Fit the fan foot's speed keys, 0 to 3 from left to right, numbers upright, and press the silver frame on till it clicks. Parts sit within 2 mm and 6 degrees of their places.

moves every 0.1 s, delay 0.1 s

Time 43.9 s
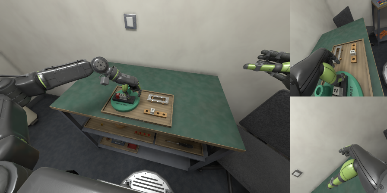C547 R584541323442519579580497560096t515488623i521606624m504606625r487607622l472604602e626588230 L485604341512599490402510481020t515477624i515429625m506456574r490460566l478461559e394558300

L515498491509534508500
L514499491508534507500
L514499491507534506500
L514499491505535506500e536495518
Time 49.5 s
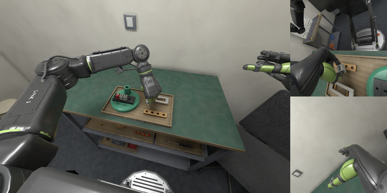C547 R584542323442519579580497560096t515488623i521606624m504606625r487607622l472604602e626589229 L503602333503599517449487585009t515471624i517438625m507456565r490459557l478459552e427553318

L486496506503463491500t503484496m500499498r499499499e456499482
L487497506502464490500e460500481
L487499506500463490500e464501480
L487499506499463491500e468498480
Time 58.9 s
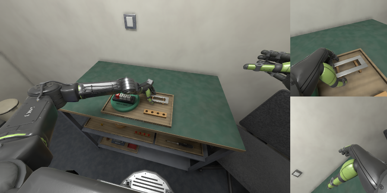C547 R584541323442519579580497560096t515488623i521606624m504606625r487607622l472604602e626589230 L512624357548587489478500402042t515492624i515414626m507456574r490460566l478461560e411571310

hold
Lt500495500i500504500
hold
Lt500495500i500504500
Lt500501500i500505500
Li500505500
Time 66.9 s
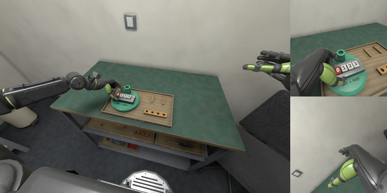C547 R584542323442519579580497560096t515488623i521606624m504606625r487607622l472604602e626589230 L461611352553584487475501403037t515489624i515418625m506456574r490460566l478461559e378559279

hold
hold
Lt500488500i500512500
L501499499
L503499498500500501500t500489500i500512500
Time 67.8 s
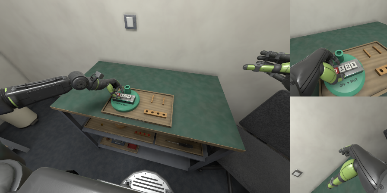C547 R584542323442519579580497560096t515488623i521606624m504606625r487607622l472604602e626589230 L464611352551585488476500403018t515477624i515431625m506456574r490460566l478461559e379559281

L509499496501500502500t501490498i501510498m500500498r500499499l501500499
L506500497500500502500t501481495i502519494m500500497r500500497l501500497
L504500498t502480494i503520493m500500497
L502502499t499503501i499495501m500500502r500500502l500500501
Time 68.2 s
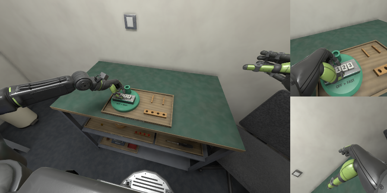C547 R584542323442519579580497560096t515488623i521606624m504606625r487607622l472604602e626589230 L467611351549587488477500403009t515471623i515438624m506456572r490460564l479461558e380559283

L501504499t500504501i500493502m500500502r500500502l500500502
L501507499i499492502m500500502
L501511499t499504501i499496501m500500501r500500501l500500501
L501514499t499504501
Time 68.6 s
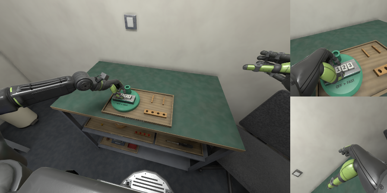C547 R584542323442519579580497560096t515488623i521606624m504606625r487607622l472604602e627589230 L467612351549586489477501403012t516472624i516434625m506456573r490460565l479461559e380560283

L501516499t499505502i499496501
L501519499t498505502
L502522499i499496500
Li498495500
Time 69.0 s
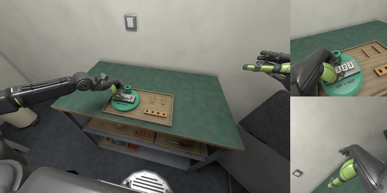C546 R584542323442519579580497560096t515488623i521606624m504606625r487607622l472604602e627589231 L467612352550586489476502403012t517472624i516434626m506457574r490460566l479461559e380560284

L502521498498499502500t496505502
L503517498t495506502
L503511498
L503505498t495507501e499497500
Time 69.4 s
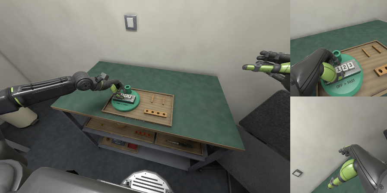C547 R584542323442519579580497560096t515488623i521606624m504606625r487607622l472604602e627589231 L467612352549586489477500403012t517472624i515432625m506457574r490460566l479461559e381560284

L502501498t495507501
L502500498t496507501i500501500
Li501503500
Lt498505500
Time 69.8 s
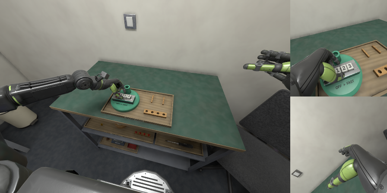C547 R584541323442519579580497560096t515488623i521606624m504606625r487607622l472604602e626588230 L467611351548587488477499403017t513475625i514430626m506457574r490460566l479461559e380558283

hold
Lt499503500
L498501498t500510500i500494500
L495500499t500521499i500485500
L492499500t500523498
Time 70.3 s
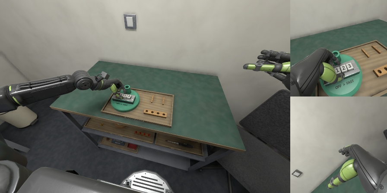C547 R584541323442519579580497560096t515488623i521606624m504606625r487607622l472604602e626588230 L467611351548587488477500403018t514477625i515431626m506457574r490460566l479461559e380558283

L490498502t501510499
L490498502501499500500t502499500
L491499501t501494501
L493500500
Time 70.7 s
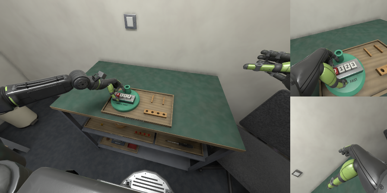C547 R584541323442519579580497560096t515488623i521606624m504606625r487607622l472604602e627589230 L463611352548587489478500402043t514495624i515417626m506457574r490460566l479461559e379558281

L495500500t500497500
L498502500
L499505499
L500508499
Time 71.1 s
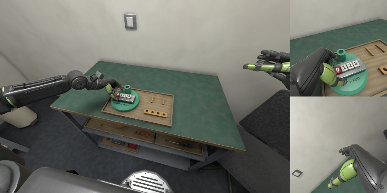C547 R584541323442519579580497560096t515488623i521606624m504606625r487607622l472604602e627589230 L461611352548587489478500402038t515490624i515417626m506457574r490460566l479461559e379558280

L500509499
L500509499
L500505499
hold
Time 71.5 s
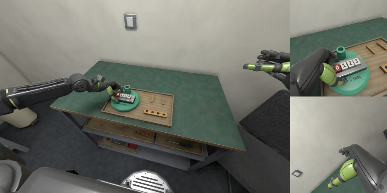C547 R584541323442519579580497560096t515488623i521606624m504606625r487607622l472604602e627589230 L461615352548587489478500402038t515490624i515417626m506457574r490460566l479461559e379559281

hold
Lt500496500i500504500
hold
Lt500496500i500504500
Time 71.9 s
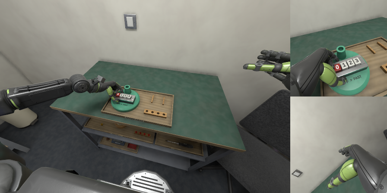C547 R584541323442519579580497560096t515488623i521606624m504606625r487607622l472604602e627589230 L461616352548587489478500402035t515488624i515419626m506457574r490460566l479461559e379559281

Lt500501500i500505500
Li500505500
Li500506500
Li500503500
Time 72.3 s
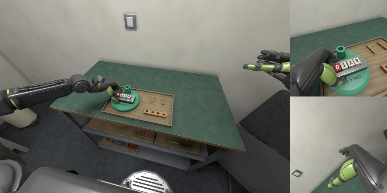C547 R584541323442519579580497560096t515488623i521606624m504606625r487607622l472604602e627589230 L461616352548587489478500402032t515488624i515425626m506457574r490460566l479461559e379559281

Lt500497500i500503499m500500499r500500499l500500499
Lm500500498r500499498l500500498
L500498499t500496500i500504499
Lm500500498r500499498
L500497499l501500499
L500496499t501497500
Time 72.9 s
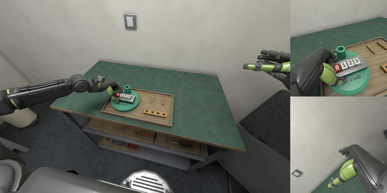C547 R584541323442519579580497560096t515488623i521606624m504606625r487607622l472604602e626589230 L461616352548587489478500402031t514487624i515425625m506457572r490459564l478461558e379559281

Lm500500499r500500499
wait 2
Lt500498500i500502500
Lt500499500i500501500
L500499499t500501500i500499500
Lt500504500i500497500
